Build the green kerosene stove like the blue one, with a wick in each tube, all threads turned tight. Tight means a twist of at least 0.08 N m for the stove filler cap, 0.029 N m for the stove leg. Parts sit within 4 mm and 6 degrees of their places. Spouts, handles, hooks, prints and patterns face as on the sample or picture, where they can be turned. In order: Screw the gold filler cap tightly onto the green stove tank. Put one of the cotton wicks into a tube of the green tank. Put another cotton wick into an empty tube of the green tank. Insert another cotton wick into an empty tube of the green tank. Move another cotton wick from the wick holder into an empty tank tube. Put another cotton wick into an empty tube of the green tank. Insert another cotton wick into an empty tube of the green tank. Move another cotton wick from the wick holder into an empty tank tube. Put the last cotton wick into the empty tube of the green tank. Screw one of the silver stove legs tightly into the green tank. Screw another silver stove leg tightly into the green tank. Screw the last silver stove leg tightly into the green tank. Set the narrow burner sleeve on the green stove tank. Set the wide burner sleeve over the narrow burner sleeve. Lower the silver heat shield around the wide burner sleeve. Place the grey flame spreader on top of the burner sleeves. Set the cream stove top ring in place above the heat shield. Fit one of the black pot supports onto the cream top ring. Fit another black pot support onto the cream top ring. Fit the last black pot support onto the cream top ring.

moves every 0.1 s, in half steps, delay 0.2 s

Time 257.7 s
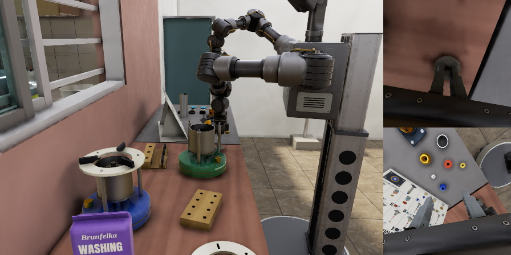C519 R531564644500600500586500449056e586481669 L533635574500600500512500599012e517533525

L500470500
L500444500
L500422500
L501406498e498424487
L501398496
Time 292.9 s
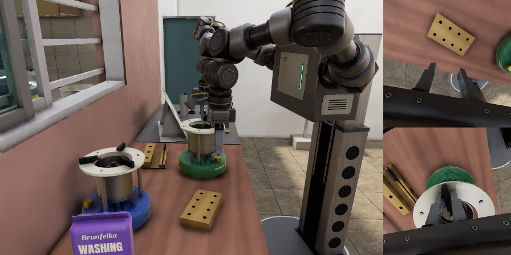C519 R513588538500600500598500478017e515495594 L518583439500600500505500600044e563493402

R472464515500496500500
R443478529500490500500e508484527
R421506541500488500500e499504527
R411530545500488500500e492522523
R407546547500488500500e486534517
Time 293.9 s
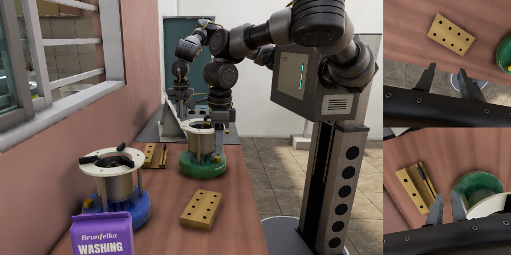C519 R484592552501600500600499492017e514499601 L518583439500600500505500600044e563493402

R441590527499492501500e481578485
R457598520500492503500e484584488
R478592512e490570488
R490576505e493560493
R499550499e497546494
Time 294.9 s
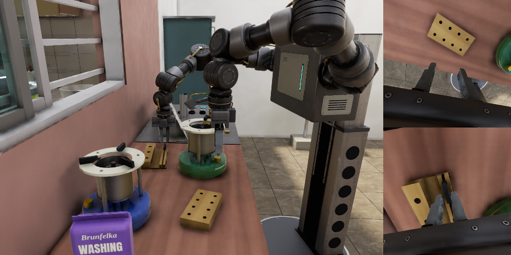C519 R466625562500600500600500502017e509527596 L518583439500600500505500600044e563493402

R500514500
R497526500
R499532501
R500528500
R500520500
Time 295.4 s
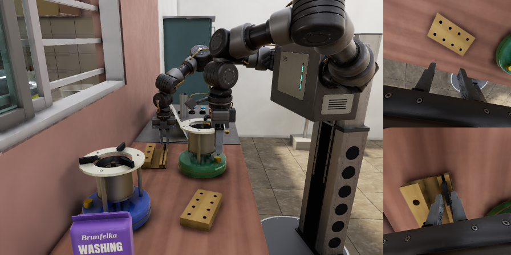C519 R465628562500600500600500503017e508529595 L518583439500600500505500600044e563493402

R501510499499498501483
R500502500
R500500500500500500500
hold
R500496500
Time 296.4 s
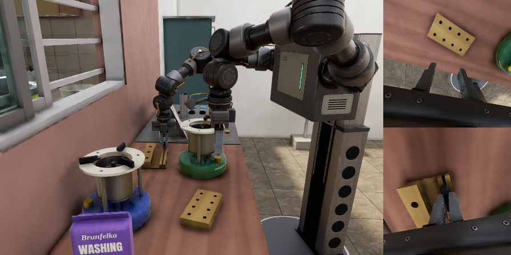C519 R465628562500600500600500504009e508529596 L518583439500600500505500600044e563493402

R505392494500466500500
R511394483500458500500e514416494
R520398470500448500500
R532410451501434499500
R542424435501426499500
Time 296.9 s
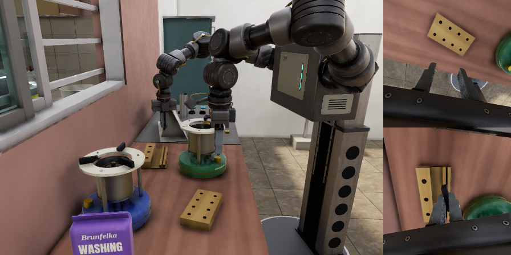C519 R466602560500600500595501530009e511510598 L518583439500600500505500600044e563493402

R548442422500420500500
R552456415500418500500
R555464412500416500500e524456440
R558468412500414500500e528456435
R559474410500414500500
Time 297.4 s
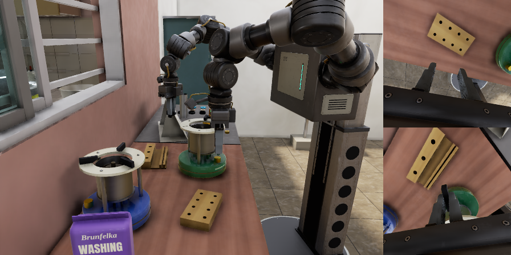C519 R477584543500600500556500583009e516494588 L518583439500600500505500600044e563493402

R556482410500416500500
R547500426499428499500
R534516447499444499500
R519524471499468499500
R507520490
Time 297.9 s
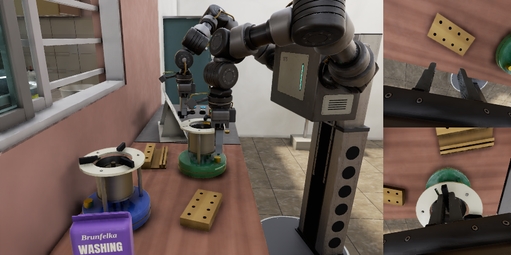C519 R491579520500600500484500599009e522486572 L519583439500600500505500600044e563493402

R501512499
hold
hold
hold
R500504500
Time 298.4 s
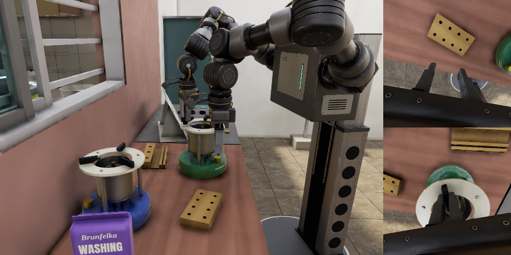C519 R494583516500600500470500596009e522488568 L518583439500600500505500600044e563493402

R499508499
R499510499
R500510500
R500506503
R500502506
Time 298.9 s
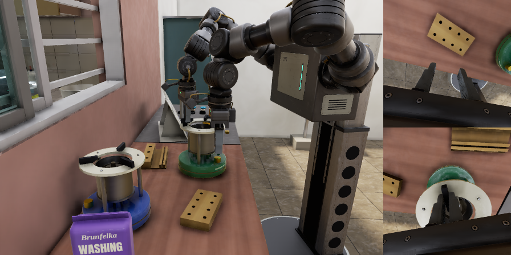C519 R494585516500600500471500596009e522489568 L518583439500600500505500600044e563493402

R500500503
R501502499
hold
hold
R500498500
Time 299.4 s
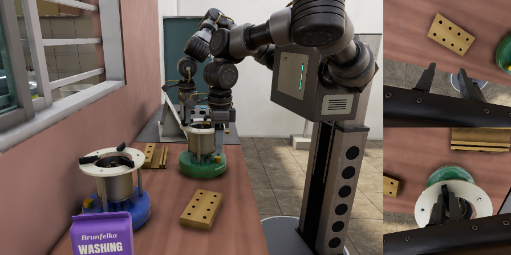C519 R494586516500600500471500596009e521490568 L518583439500600500505500600044e563493402

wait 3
R500506500
R500512500
R500512500
R500508500
hold
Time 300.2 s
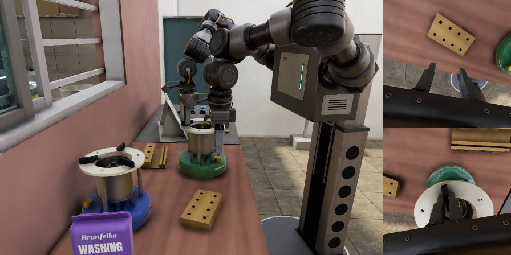C519 R494587516500600500471500596009e521491568 L518583439500600500505500600044e563493402

hold
hold
R500500500500500500510
R500500500500500500508
hold
hold
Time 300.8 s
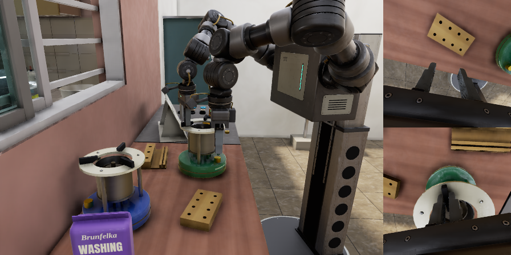C519 R494588516500600500471500596009e521491568 L518583439500600500505500600044e563493402

hold
R501498501
R501486501
R500466500
R498456517
R493458548
R488466580e504464566
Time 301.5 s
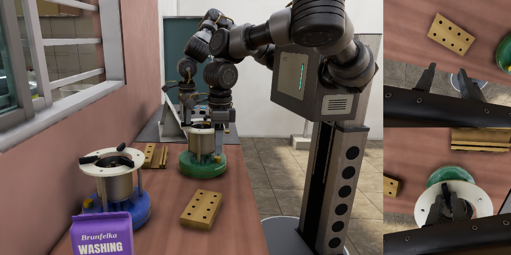C519 R494585516500600500471500596017e522489568 L518583439500600500505500600044e563493402

R483474600e503466579
R484482605e497482591
R484486605e492498596
R484488605e496500595
R484492605e499508592
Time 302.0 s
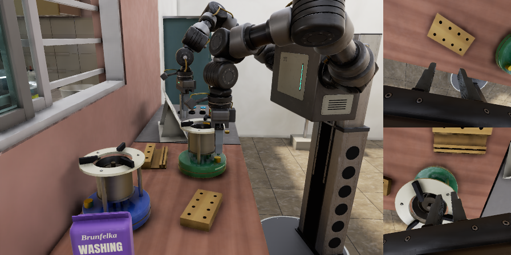C519 R491577536500600499471501596017e522481586 L518582439500600500505500600044e563493402

R485498595e501512581
R488504577e501514564
R492508553e497516544
R497514527e494522524
R499514510e493518510
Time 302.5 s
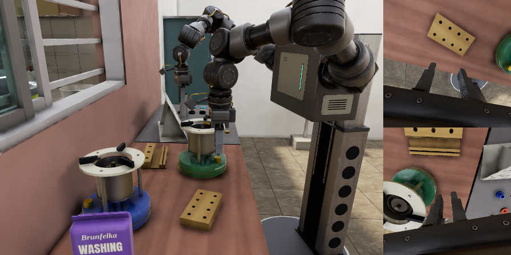C519 R487575561500600499471501596017e522483609 L518582439500600500505500600044e563493402

hold
hold
hold
hold
hold
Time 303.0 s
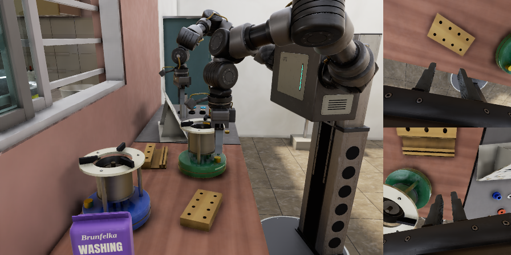C519 R486578565500600500471500596017e521487613 L518583439500600500505500600044e563493402

hold
hold
hold
hold
hold
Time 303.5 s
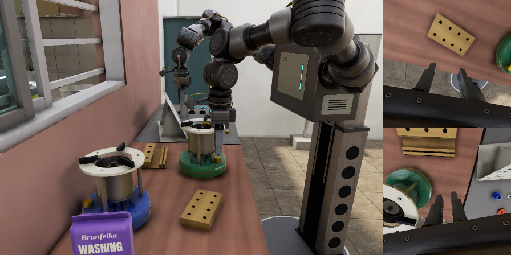C519 R486578565500600500471500596017e521487613 L518583439500600500505500600044e563493402

hold
hold
hold
hold
hold
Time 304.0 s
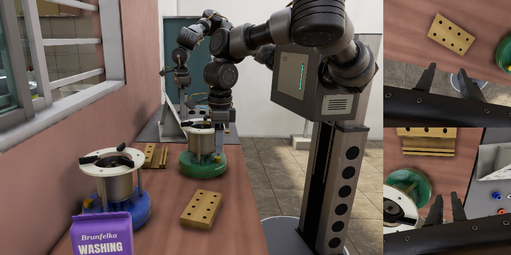C519 R486578565500600500471500596017e521487613 L518583439500600500505500600044e563493402

done
